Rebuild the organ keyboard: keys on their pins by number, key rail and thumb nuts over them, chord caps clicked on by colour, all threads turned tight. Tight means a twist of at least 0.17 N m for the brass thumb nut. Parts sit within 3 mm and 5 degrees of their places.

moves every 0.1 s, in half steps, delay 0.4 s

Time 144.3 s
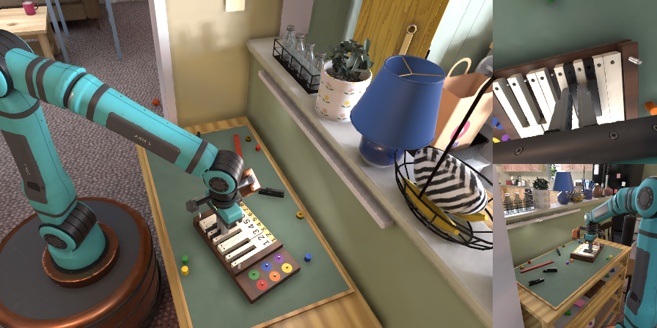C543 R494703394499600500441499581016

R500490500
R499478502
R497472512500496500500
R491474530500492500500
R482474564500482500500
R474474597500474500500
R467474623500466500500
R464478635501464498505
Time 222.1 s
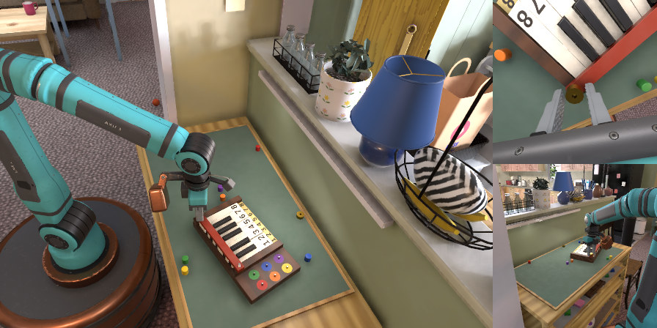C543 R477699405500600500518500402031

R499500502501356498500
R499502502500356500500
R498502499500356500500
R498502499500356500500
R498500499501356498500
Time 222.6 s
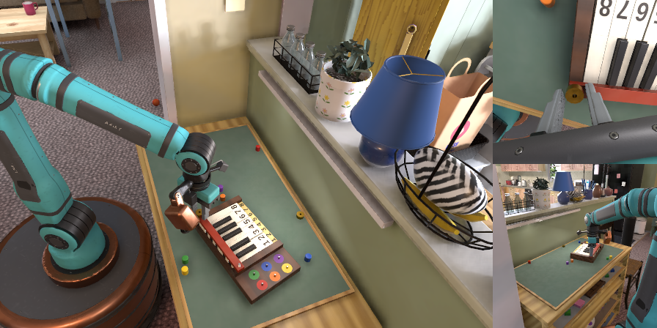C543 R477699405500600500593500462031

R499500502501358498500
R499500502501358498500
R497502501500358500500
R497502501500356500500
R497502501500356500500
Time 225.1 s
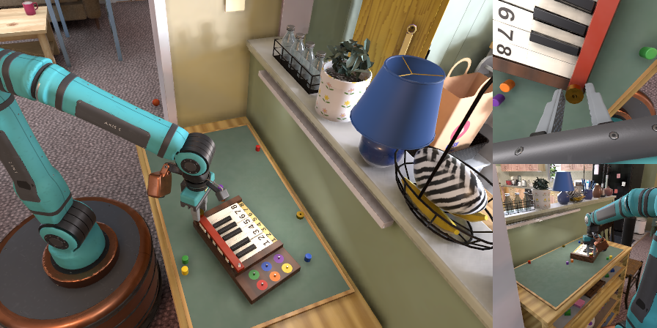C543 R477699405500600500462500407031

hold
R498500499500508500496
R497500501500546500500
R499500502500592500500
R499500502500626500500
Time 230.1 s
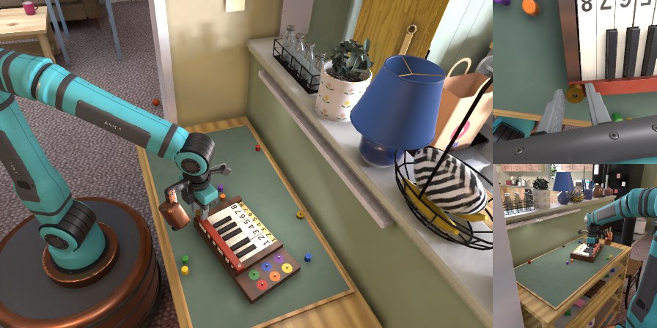C543 R477699405500600500583500444030

R499502502500358500500
R499500502500356500500
R497502501500356500500
R497500501501356498500
R498502499501358498500
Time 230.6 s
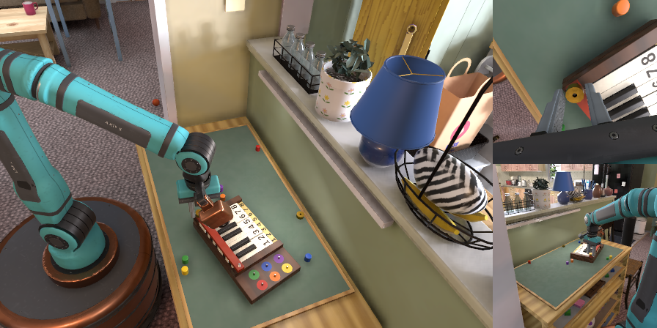C543 R477699405500600500590500543030

R500500500501358498500
R499502502500358500500
R499500502500356500500
R497502501500356500500
R498500499500356500500
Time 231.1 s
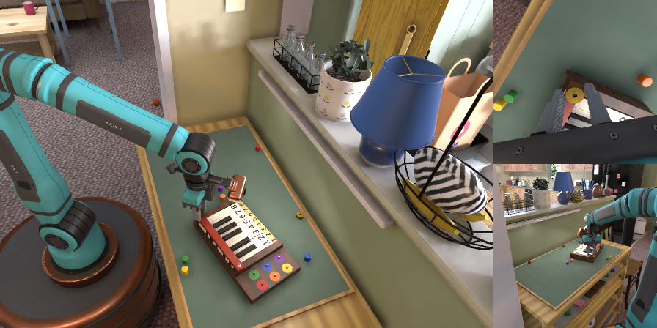C543 R477699405500600500508500600030

R498502499500358500500
R500500500499358502500
R499502502499358502500
R499500502499356502500
R497502501500356500500
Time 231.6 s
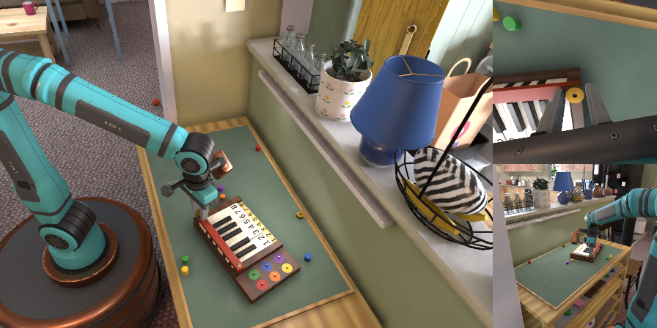C543 R477699405500600500418500557030

R497500501500356500500
R497502501500358500500
R499502502499364502500
R500502500499404502500
R500500500499448502500
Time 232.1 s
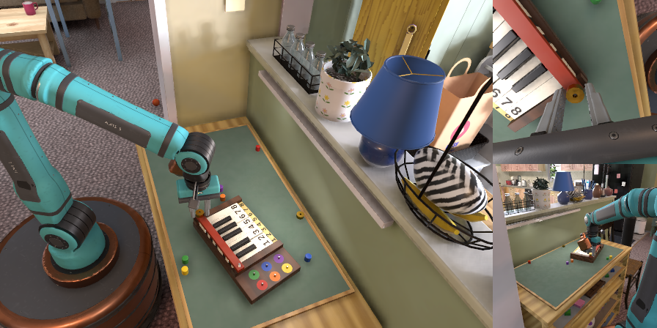C543 R477699405500600500409500458030

R500500500500484500500
R497500501500498500496
hold
R497502501500500500496
hold
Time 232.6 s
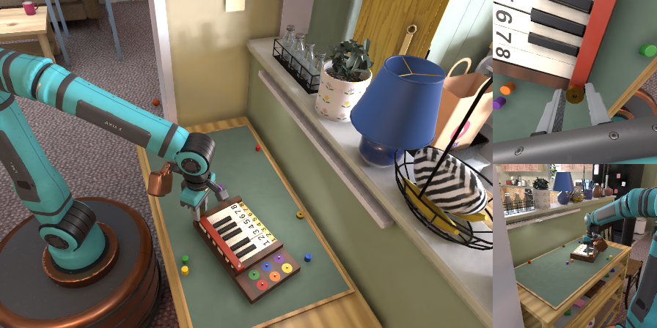C543 R477699405500600500461500408030

R499502502500500500496
hold
R499502502500508500500
R499502502500546500500
R499502502500592500500
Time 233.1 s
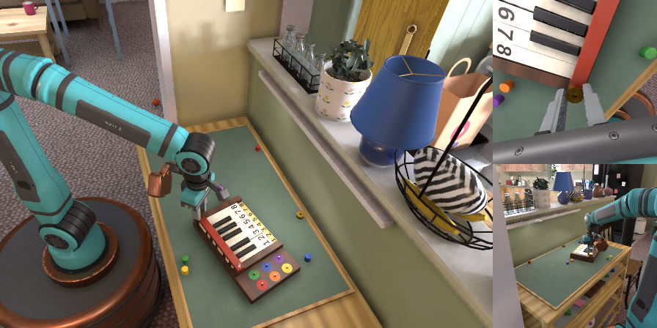C543 R477699405500600500462500408024

R499502502500628500500
R499502502500640500500
R499502502500642500500
R499502502500642500500
R499502502500644500500
R499502502500644500500
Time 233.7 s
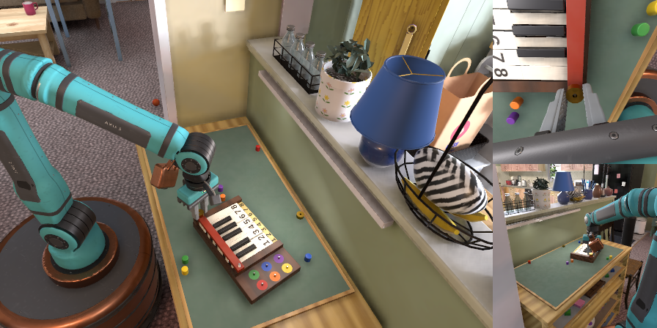C543 R477699405500600500421500438024

R499502502500644500500
R499502502500642500500
R499502502500642500500
R499502502498642499500
R499502502498644499500
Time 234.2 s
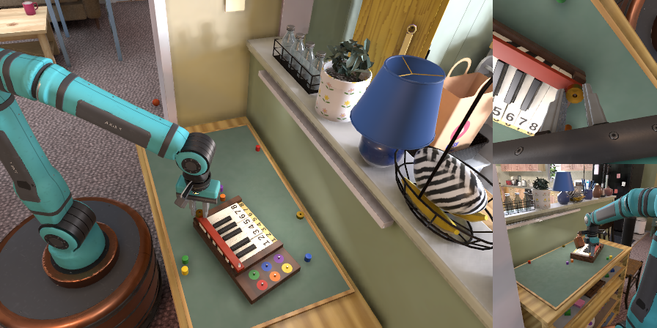C543 R477699405499600500407499537024

R500502500498644499500
R500502500498644499500
R500500500498644499500
R500500500498644499500
R500500500498644499500
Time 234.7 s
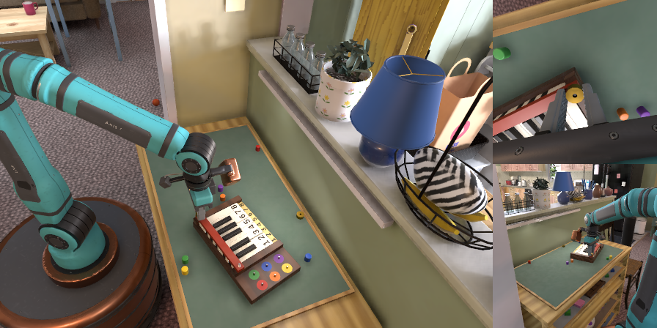C543 R477699405499600500485500599024

R500500500498642499500
R500500500498642499500
R500500500498642499500
R500500500499644502500
R500500500499644502500
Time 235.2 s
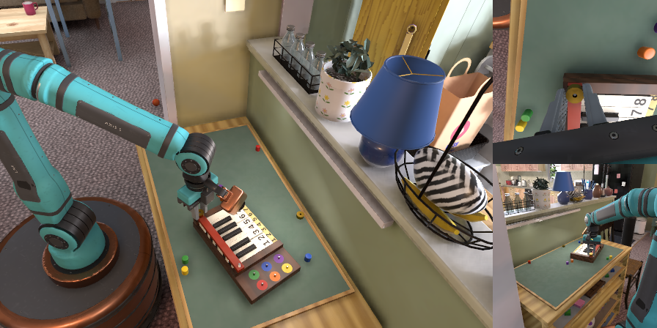C543 R477699405500600501578500563024

R500500500500644500500
R500500500500642500500
R500500500500642500500
R500500500500644500500
R500500500500636500500
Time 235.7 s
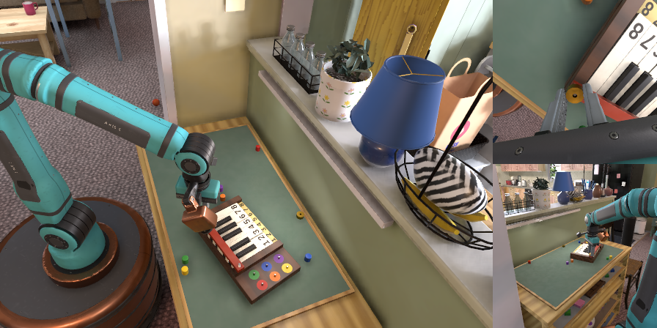C543 R477699405500600500593500464024

R499500502500598500500
hold
R499500502500516500500
hold
hold
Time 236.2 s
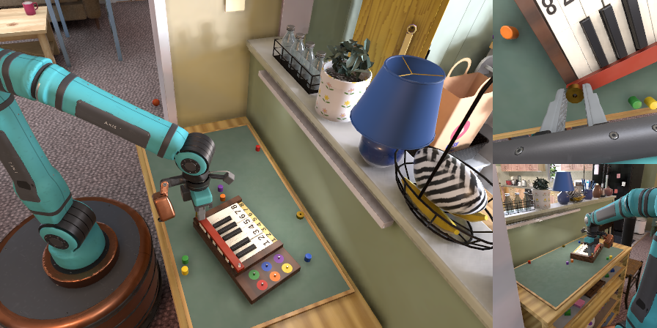C543 R477699405500600500518500402024

R500500500500500500510
R500500500500500500507
R497500501500492500500
R497502501500454500500
R497502501500408500500
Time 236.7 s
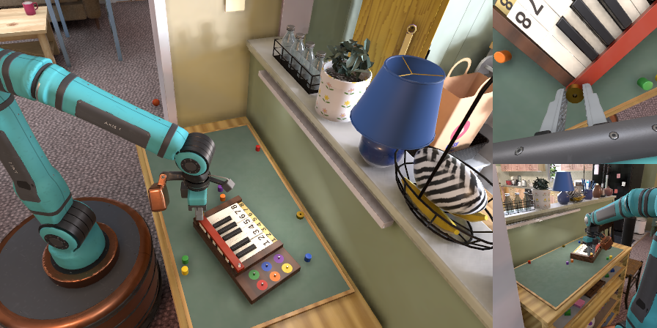C543 R477699405500600500505500400026

R500502500500374500500
R499500502500360500500
R497500501498358499500
R497500501498356499500
R497502501498356499500
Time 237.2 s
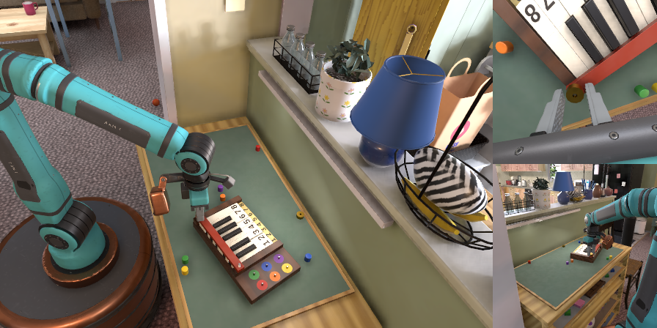C543 R477699405500600500535500406031

R499502502500356500500
R499502502500356500500
R499500502500356500500
R498500499501358498500
R498500499501358498500
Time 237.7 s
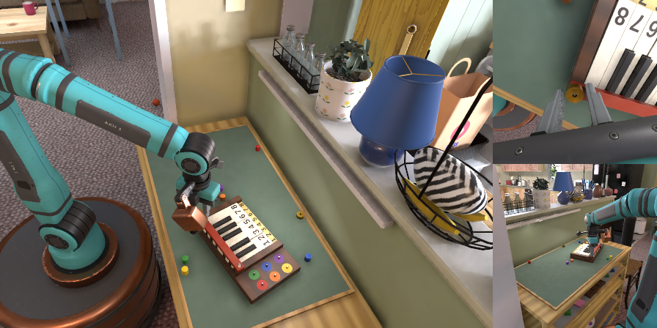C543 R477699405500600500598500482031

R498502499501358498500
R497502501500356500500
R499502502500356500500
R499500502500356500500
R499500502500358500500
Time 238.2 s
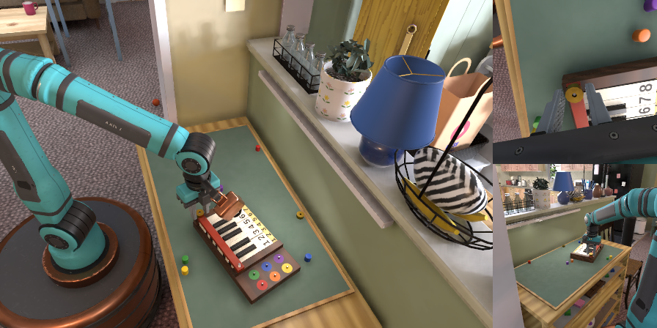C543 R477699405500600500565500576031

R497500501500358500500
R497502501500358500500
R498502499500356500500
R500502500500356500500
R500500500502356501500
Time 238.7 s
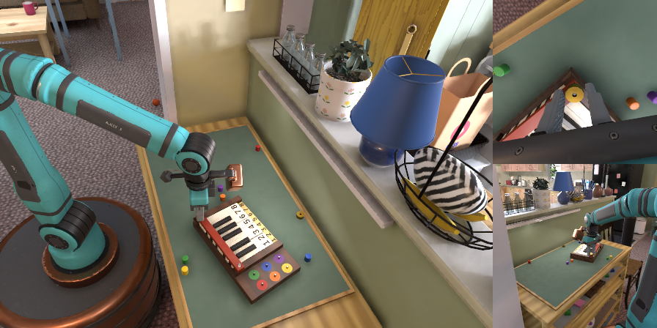C543 R477699405500600500467500595031

R499500502502356501500
R497500501500358500500
R497502501500358500500
R498502499500358500500
R500502500499356502500
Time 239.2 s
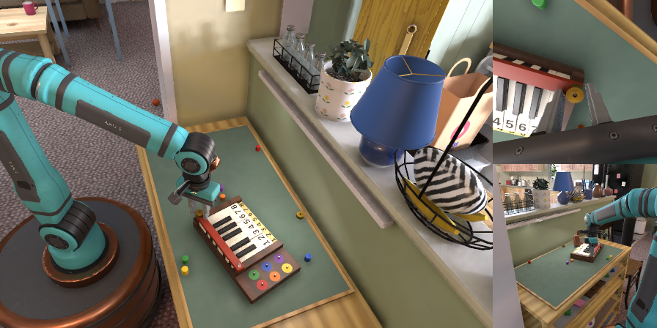C543 R477699405500600500402500519031

R500502500500364500500
R499500502500402500500
R497500501500448500500
hold
R497502501498498499496
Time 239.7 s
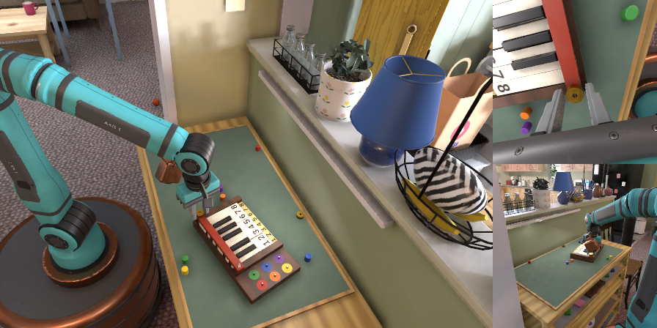C543 R477699405500600500434500425031

R499502502
R499502502500502500496
R499500502500500500496
R500500500500500500496
R500500500500500500496
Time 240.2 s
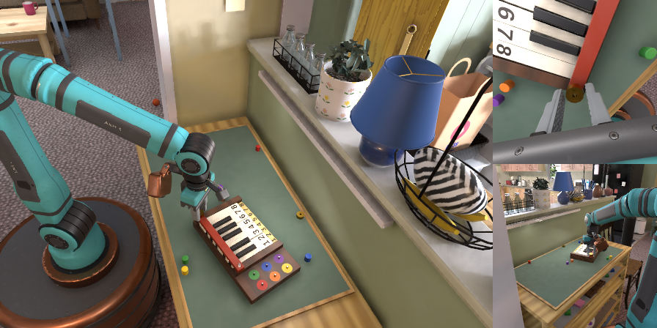C543 R477699405500600500462500408027

hold
R500500500500500500496
R500500500500508500500
R500500500500544500500
R499500502500586500500
R499500502500620500500
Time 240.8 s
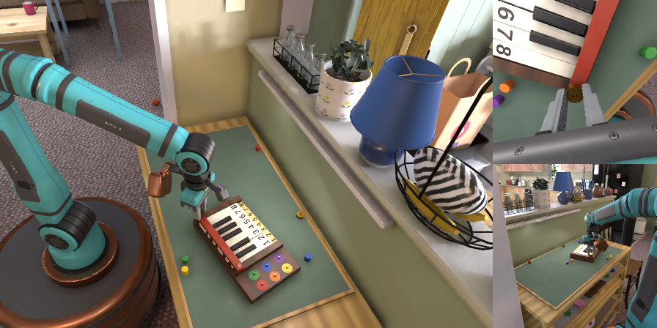C543 R477699405500600500461500408022

R499500502500632500500
R500500500500634500500
R500500500500634500500
R500500500500636500500
R500500500500636500500
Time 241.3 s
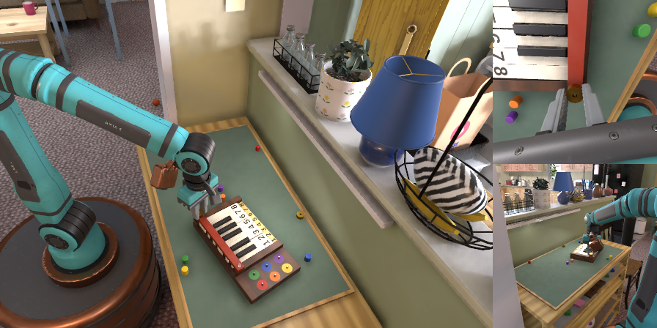C543 R477699405500600500423500436022

R499500502500636500500
R499500502500634500500
R499500502500634500500
R499500502500634500500
R500500500500636500500
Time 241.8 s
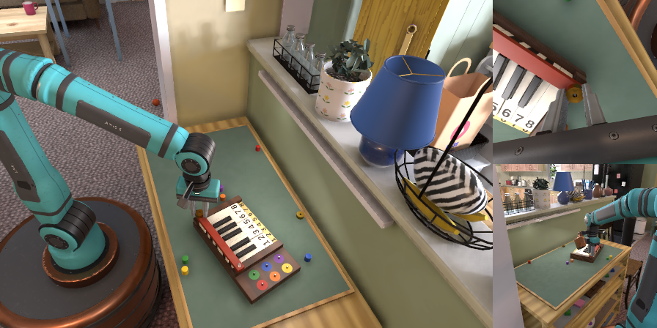C543 R477699405500600500404500529022

R500500500500636500500
R500500500500636500500
R500500500500634500500
R499500502500634500500
R499500502500634500500
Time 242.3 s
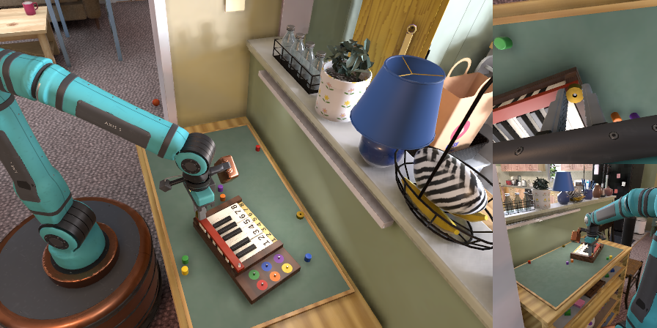C543 R477699405500600500471500596022

R499500502500636500500
R500500500500636500500
R500500500500636500500
R500500500499634502500
R499500502499636502500
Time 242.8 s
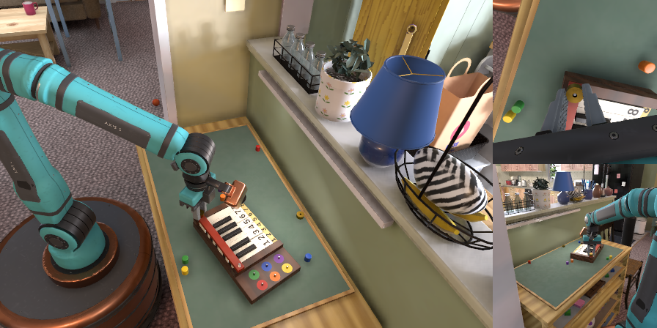C543 R477699405500600501563499578022

R499500502500638500500
R499500502500638500506
R500500500500630500500
R500500500500592500506
hold
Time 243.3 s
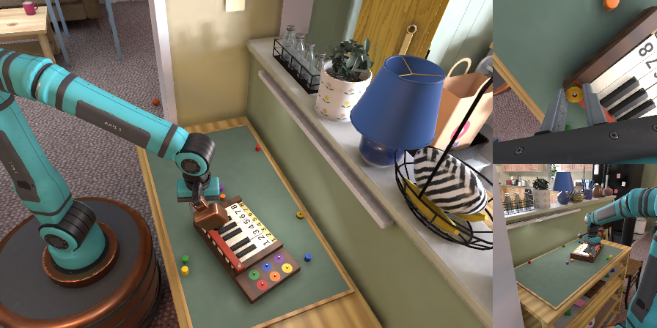C543 R477699405500600500600500492024

R499500502500518500500
hold
hold
hold
hold
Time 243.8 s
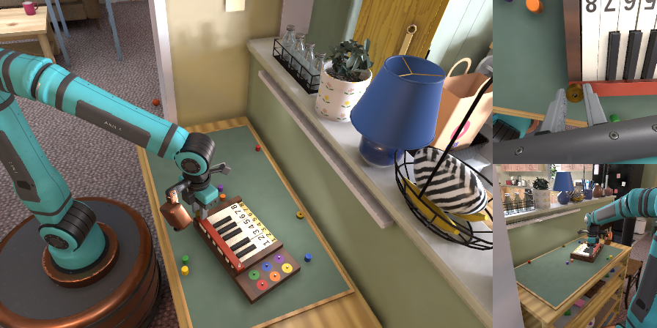C543 R477699405500600500571500429024

R498500499500542500500
R498500499500582500500
R498500499500616500500
R499502502500618500500
R500502500500586500500
R500502500500548500500
hold
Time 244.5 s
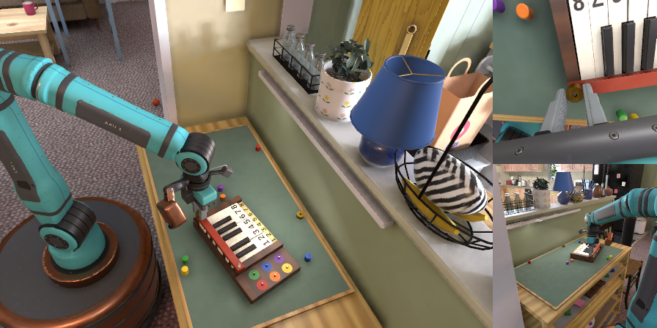C543 R477699405500600500549500413024

hold
hold
R497502501500502500510
R497502501500502500507
R497502501500494500500
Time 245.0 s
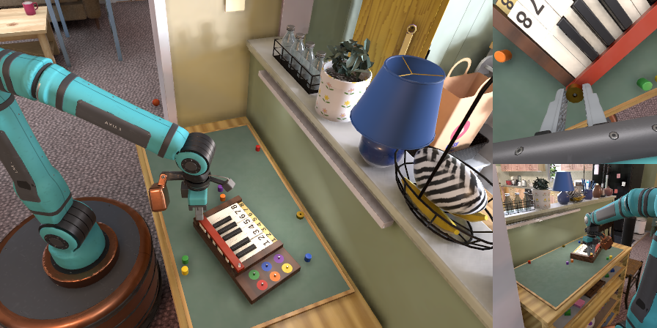C543 R477699405500600500505500400023

R499500502500460500500
R500500500500422500500
R500500500500392500500
R498502499498380499500
R497502501498376499500
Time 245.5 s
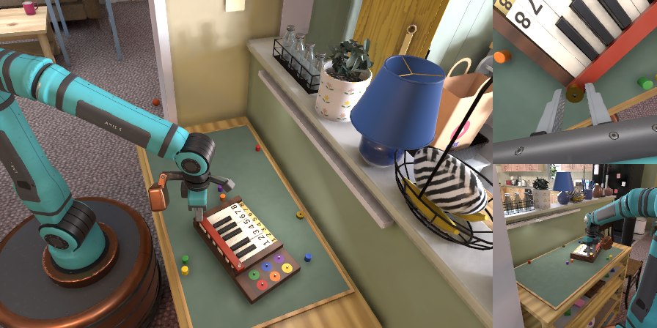C543 R477699405500600500506500400030

R497500501500376500500
R499500502500376500500
R499500502500376500500
R499502502501376498500
R497502501501378498500
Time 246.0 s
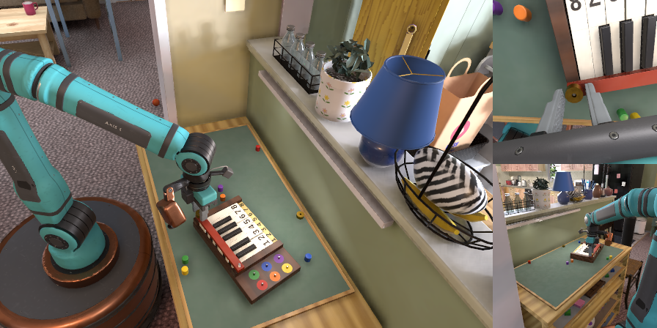C543 R477699405500600500574500433030

R497502501501378498500
R497500501500384500500
R499500502500416500500
hold
hold
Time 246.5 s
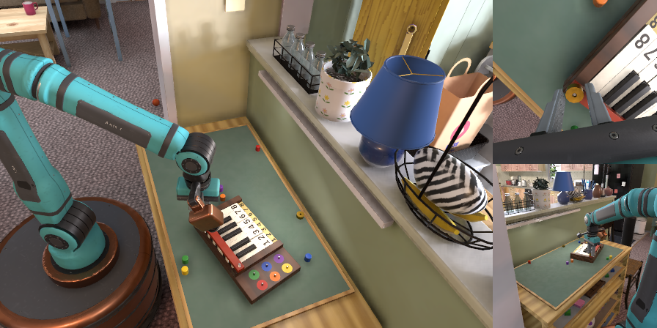C543 R477699405500600500599500517030

R498502499501498498496
hold
R498500499500500500496
R499500502
R499500502498500499496
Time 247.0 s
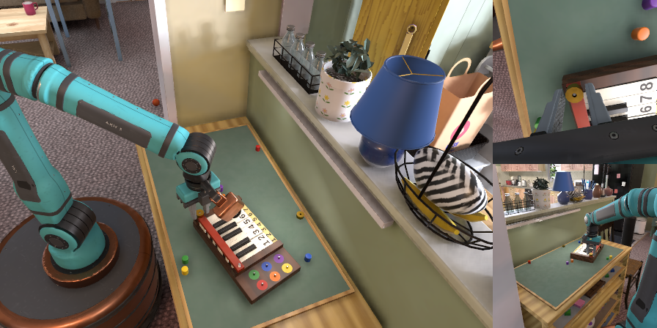C543 R477699405500600500581500559029

hold
R499500502500504500496
R499500502500530500500
R499500502500554500500
R499500502500552500500
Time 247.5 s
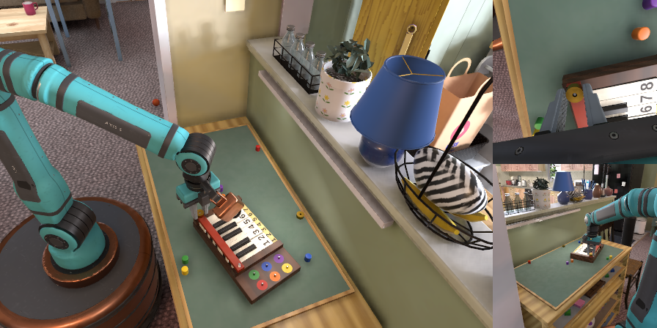C543 R477699405500600500581500559024

hold
R499500502500510500506
hold
R499500502500500500506
R499500502500506500500
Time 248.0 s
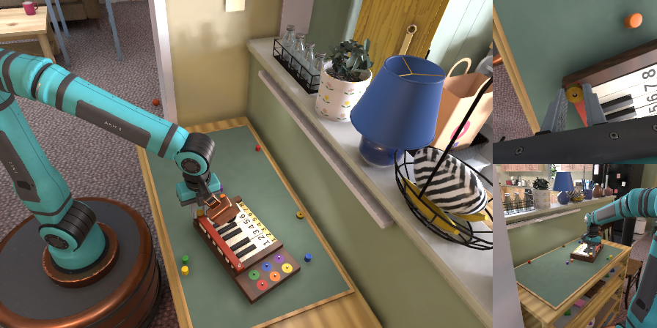C543 R477699405500600500593500538023

R499500502500542500500
R500500500500584500500
R500500500500620500500
R500502500500634500500
R499502502500638500506
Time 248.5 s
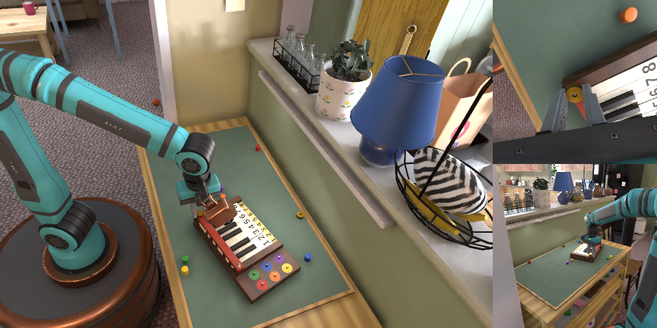C543 R477699405500600500595500531022

R499502502498630499500
R499502502498592499506
R500500500500550500500
hold
hold
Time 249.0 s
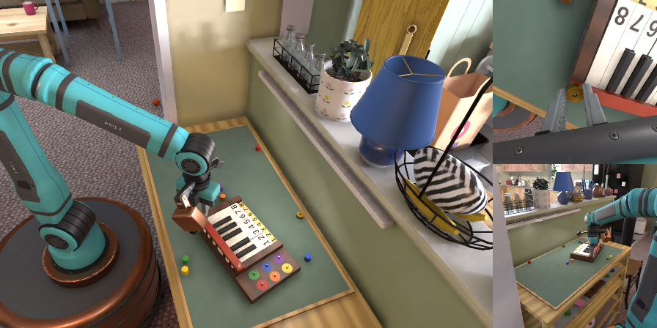C543 R477699405500600500583500445024

hold
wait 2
R498500499500500500510
R498500499500500500507
R497502501
hold
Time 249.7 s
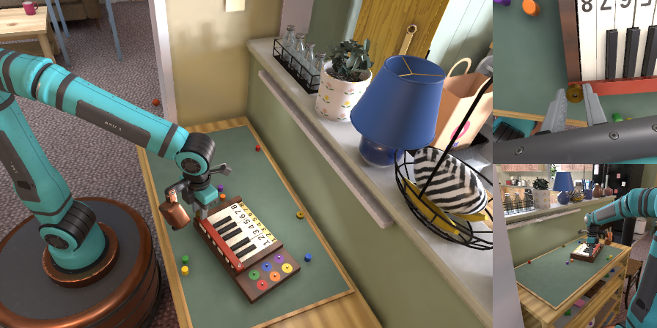C543 R477699405500600500570500428024

hold
hold
R500500500500500500496
hold
R499500502500500500496
R497502501
